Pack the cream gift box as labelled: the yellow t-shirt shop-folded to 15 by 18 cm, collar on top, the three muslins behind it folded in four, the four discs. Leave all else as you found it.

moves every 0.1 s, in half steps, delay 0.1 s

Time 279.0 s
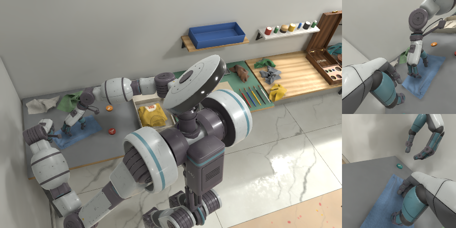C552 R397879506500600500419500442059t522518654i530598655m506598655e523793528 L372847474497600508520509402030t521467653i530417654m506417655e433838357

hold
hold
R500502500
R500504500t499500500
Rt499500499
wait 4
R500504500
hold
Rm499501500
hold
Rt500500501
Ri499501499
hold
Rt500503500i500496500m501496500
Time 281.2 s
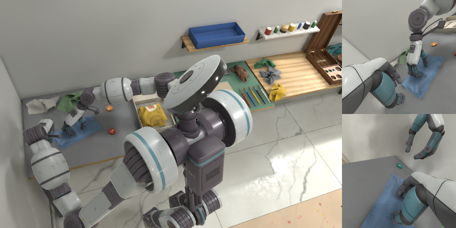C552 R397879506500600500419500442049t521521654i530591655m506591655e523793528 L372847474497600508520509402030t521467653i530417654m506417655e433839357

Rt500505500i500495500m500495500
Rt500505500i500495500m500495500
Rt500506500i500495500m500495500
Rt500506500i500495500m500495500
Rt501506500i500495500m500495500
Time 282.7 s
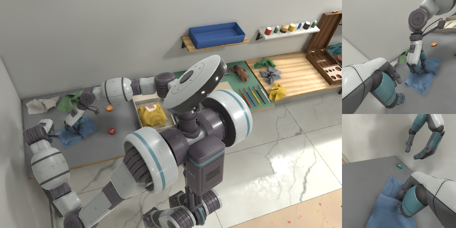C552 R397879506500600500419500442003t521543654i530567655m506567654e523793528 L372847474497600508520509402030t521467653i530417654m506417655e433839357

Rt500506500i500494499m500495500
Rt501507498i500493498m500497499
Rt502520493i499485494m500493496
Rt504532487i498478490m501489494
Rt504535485i498476489m501489494
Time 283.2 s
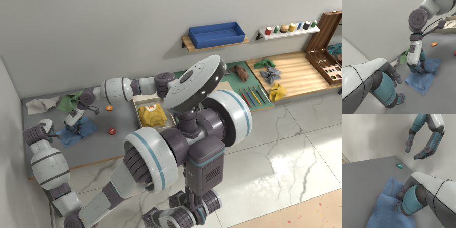C552 R397879506500600500419500442000t521545654i531563655m506562654e523793528 L372847474497600508520509402030t521467653i530417654m506417655e433839357

hold
hold
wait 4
R500496500
R500484500
R500466500e503476514
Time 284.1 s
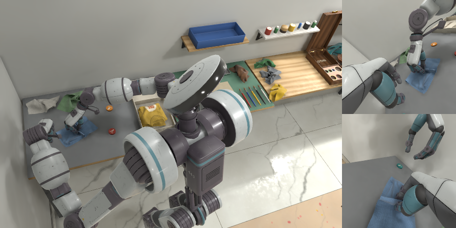C552 R397878506500600500419500442000t521547653i531563655m505561653e523792529 L372847474497600508520509402030t521467653i530417654m506417655e433839357

R500452500
R500446498
R500448498
R500448498
R500448500e505468518
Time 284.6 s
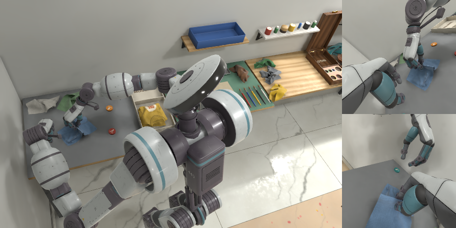C552 R397866506500600500419500442000t521547653i531563655m505561653e525785533 L372847474497600508520509402030t521467653i530417654m506417655e433838357

R502450500
R500448500
R500448500
R500448500
R500450500
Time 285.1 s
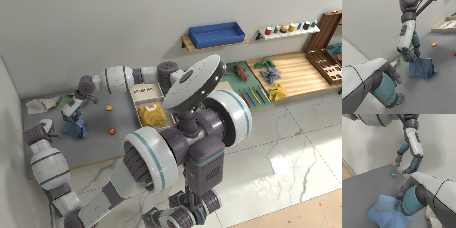C552 R397853506500600500419500442000t521547653i531563655m505561653e526778537 L372847474497600508520509402030t521467653i530417654m506417655e433838357

R500448500e501468512
R504446504e505466514
R511444511e513466519
R522442524e524470524
R534446535e536472529
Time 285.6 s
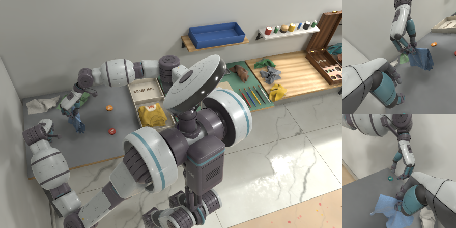C552 R398840507500600500419500442000t521547653i531563655m505561653e528770542 L372847474497600508520509402030t521467653i530417654m506417655e433839357

R541458547500502500500e544478529
R543480547e546488525
R541492549500506500500
R538498551500508500500
R540500551498510500500
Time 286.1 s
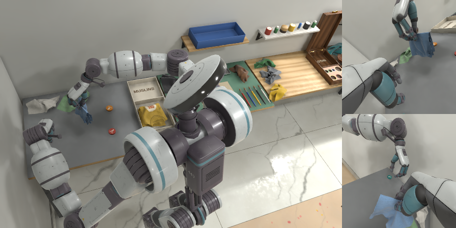C552 R409832519499600501417500445000t521547653i531563655m505561653e540767548 L372847474497600508520509402030t521467653i530417654m506417655e433839357

R542502553498510498500
R544502555500510498500e549492518
R544502557500510498500e549490518
R546502561500510500500e553494518
R547504564500510500500e553500516
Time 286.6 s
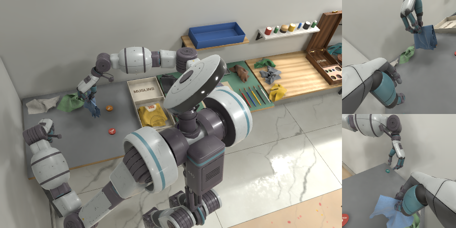C552 R420833533500600500412500452000t521547653i531563655m505561653e553766553 L372847474497600508520509402030t521467653i530417654m506417655e433838357

R547504566500510500500e553500514
R549502568500510500500e551498512
R551508572500510500500e551500510
R553508574500510500500e552500508
R555508576500510498500e550500508
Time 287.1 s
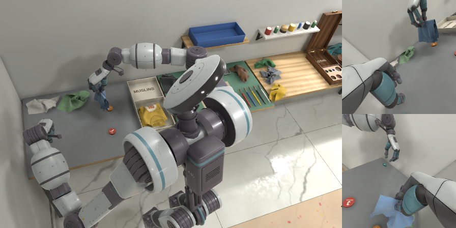C552 R431834549499600500409499459000t521547653i531563655m505561653e566766555 L372847474497600508520509402030t521467653i530417654m506417655e433838357

R554510578500510498500e550502506
R556510582500510500500e548502506
R554510582500510500500e546502503
R547510570500508500500e536502503
R536510551500506500500
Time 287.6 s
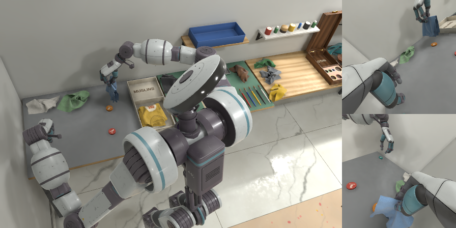C552 R445836569500600500405500467000t521547653i531563655m505561653e577767557 L372847474497600508520509402030t521467653i530417654m506417655e433839357

R518504527
R507502511
hold
hold
hold
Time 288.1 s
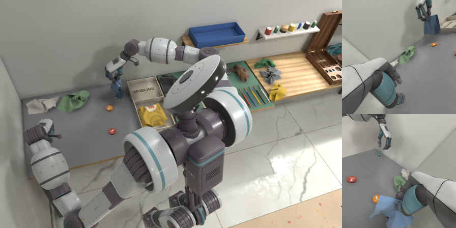C552 R448837574499600500405499469000t521547653i531563655m505561653e579767557 L372847474497600508520509402030t521467653i530417654m506417655e433838357

hold
hold
hold
hold
hold
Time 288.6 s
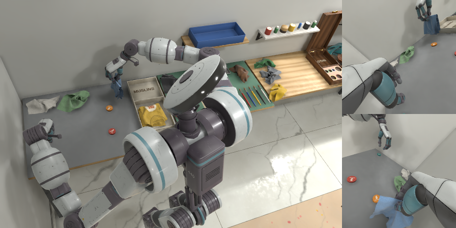C552 R448837574499600500405499469000t521547653i531563655m505561653e579767557 L372847474497600508520509402030t521467653i530417654m506417655e433838357

hold
hold
hold
hold
hold
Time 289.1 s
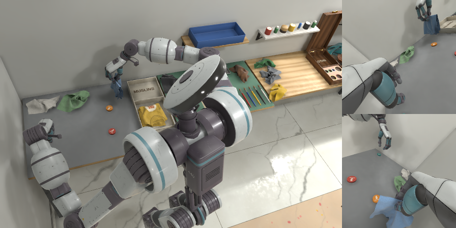C552 R448837574499600500405499469000t521547653i531563655m505561653e579767557 L372847474497600508520509402030t521467653i530417654m506417655e433838357

hold
hold
hold
hold
hold
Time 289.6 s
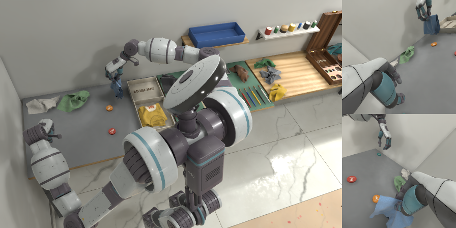C552 R448837574499600500405499469000t521547653i531563655m505561653e579767557 L372847474497600508520509402030t521467653i530417654m506417655e433838357

hold
hold
R506506502
R512512507
R521522512
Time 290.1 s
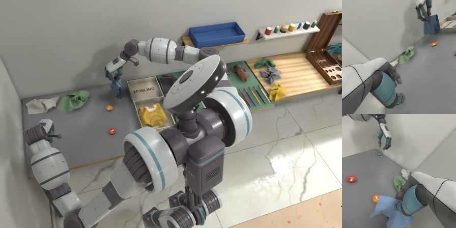C552 R449838574500600500405500469000t521547653i531563655m505561653e580768557 L372847474497600508520509402030t521467653i530417654m506417655e433838357

R527526516
R531528516
R531526516
R533524514
R535524515e524502498
